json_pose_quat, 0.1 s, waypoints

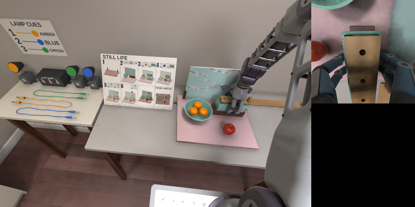R 743 -161 78, 0 0 -100, 100 1 0, 76, tips 19 -46 146, 18 46 147, -18 46 147, -18 -46 146. Base. Camera 194 198 703, 64 7 -77, 10 -99 0
{"arm": {"position": [0.743, -0.161, 0.078], "rotation": [0.001, -0.702, -0.712, -0.001], "gripper": 0.076, "thumb": [0.019, -0.046, 0.146], "index": [0.018, 0.046, 0.147], "middle": [-0.018, 0.046, 0.147], "ring": [-0.018, -0.046, 0.146]}, "base": [0.000, 0.000, 0.000]}

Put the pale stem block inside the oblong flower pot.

{"arm": {"position": [0.743, -0.161, 0.056], "rotation": [-0.001, -0.702, -0.712, -0.002], "gripper": 0.077, "thumb": [0.019, -0.046, 0.147], "index": [0.018, 0.047, 0.147], "middle": [-0.018, 0.047, 0.147]}}
